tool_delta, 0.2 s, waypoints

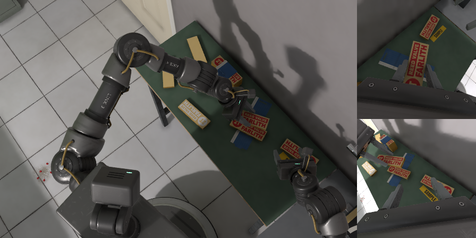R 261 1261 352, -6 68 73, 100 2 7, 72. L 143 1297 499, 55 81 -22, -36 0 -93, 44. Base. Camera 1400, -8 93 36, 100 9 0

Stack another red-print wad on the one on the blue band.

R500500500 L498505516492500511494 B500500500
